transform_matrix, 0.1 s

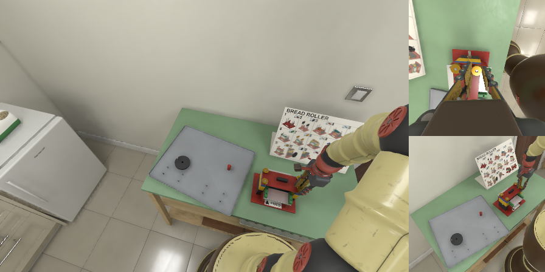R 355 -270 171, 0 0 -100, -98 21 0, 25. Base. Camera 51 183 975, 62 -4 -79, -6 -100 0
matrix: -0.214 -0.977 0.003 0.355 -0.977 0.214 0.000 -0.270 -0.001 -0.003 -1.000 0.171; gripper: 0.025
base: 0.000 0.000 0.000

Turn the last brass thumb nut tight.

matrix: -0.671 -0.741 0.002 0.355 -0.741 0.671 0.000 -0.269 -0.001 -0.001 -1.000 0.171; gripper: 0.000
